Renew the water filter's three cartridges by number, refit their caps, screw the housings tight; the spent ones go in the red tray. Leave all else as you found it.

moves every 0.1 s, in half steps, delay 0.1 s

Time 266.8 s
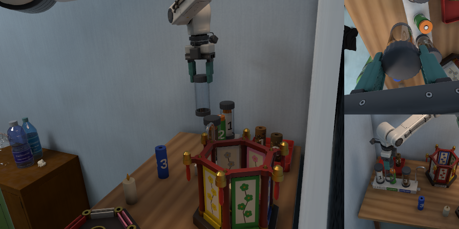C519 R526547480500600500585500447055e527468396

R563462462e509480457
R550488473e506492473
R530514482e504508486
R512528492500500500500e503516495
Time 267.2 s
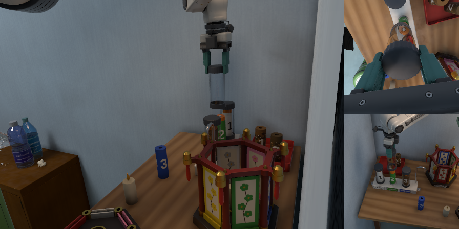C519 R536544474500600500584500447055e529466390

R504526499e501516497
R501512502e500506500
hold
hold
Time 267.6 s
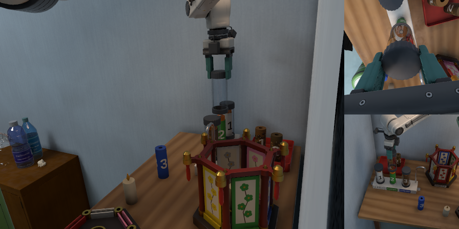C519 R537548473500600500584500447055e529468390

hold
R500512500
R500530500
R498552501
R498568501e500538506
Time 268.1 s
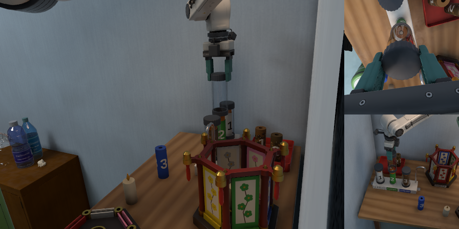C519 R537552474500600500584500446055e529472391

R500576500e497542511
R502578499e496546508
R498576501e495548510
R498568501e494542508
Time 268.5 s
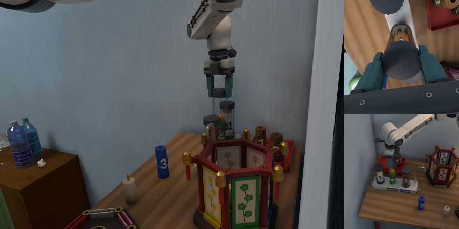C519 R537569474500600500584500446055e528482393

R500550500e495530510
R500534500
R500526500
R500520500500504500500
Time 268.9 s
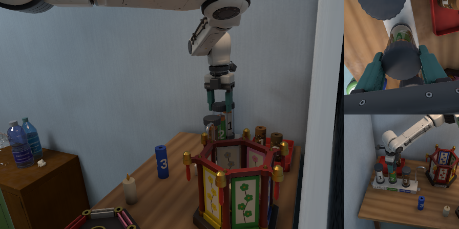C519 R537579474500600500584500447055e527488395

R500510500500524500500
R500502500502548499500
R500504500502576499500e501506496
R500504500500596500500
